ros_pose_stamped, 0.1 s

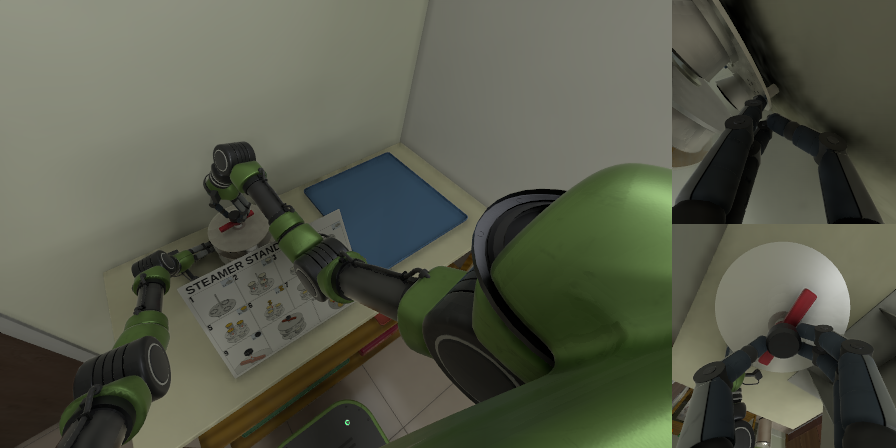R 733 -90 175, -1 -1 -100, -70 -71 2, 28, tips 0 -24 145, 12 22 146, -12 20 146. L 782 21 21, 41 -77 -48, 31 62 -72, 0, tips 0 -9 135, 12 -28 158, -12 -12 156. Base. Head -33 51. Camera 98 -41 838, 52 -34 -78, -54 -84 0
right_pose: {position: {x: 0.7331, y: -0.0895, z: 0.1751}, orientation: {x: 0.926, y: -0.378, z: -0.005, w: 0.007}}
right_gripper: {position: 0.0277}
right_thumb: {thumb_x: 0.0000, thumb_y: -0.0240, thumb_z: 0.1448}
right_index: {index_x: 0.0115, index_y: 0.0217, index_z: 0.1462}
right_middle: {middle_x: -0.0115, middle_y: 0.0198, middle_z: 0.1458}
left_pose: {position: {x: 0.7818, y: 0.0211, z: 0.0215}, orientation: {x: 0.050, y: 0.860, z: -0.434, w: 0.264}}
left_gripper: {position: 0.0000}
left_thumb: {thumb_x: 0.0000, thumb_y: -0.0086, thumb_z: 0.1353}
left_index: {index_x: 0.0115, index_y: -0.0282, index_z: 0.1578}
left_middle: {middle_x: -0.0115, middle_y: -0.0122, middle_z: 0.1560}
base: {forward: 0.0000, left: 0.0000, turn_left: 0.000}
head: {pan: -0.576, tilt: 0.898}

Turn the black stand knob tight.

right_pose: {position: {x: 0.7355, y: -0.0892, z: 0.1757}, orientation: {x: 0.826, y: -0.564, z: -0.001, w: 0.001}}
right_gripper: {position: 0.0127}
right_thumb: {thumb_x: 0.0000, thumb_y: -0.0146, thumb_z: 0.1423}
right_index: {index_x: 0.0115, index_y: 0.0137, index_z: 0.1442}
right_middle: {middle_x: -0.0115, middle_y: 0.0161, middle_z: 0.1448}
left_pose: {position: {x: 0.7795, y: 0.0210, z: 0.0152}, orientation: {x: 0.052, y: 0.864, z: -0.428, w: 0.261}}
left_thumb: {thumb_x: 0.0000, thumb_y: -0.0106, thumb_z: 0.1339}
left_index: {index_x: 0.0115, index_y: -0.0103, index_z: 0.1555}
left_middle: {middle_x: -0.0115, middle_y: -0.0103, middle_z: 0.1555}
base: {forward: 0.0000, left: -0.0001, turn_left: 0.000}
head: {pan: -0.579, tilt: 0.898}
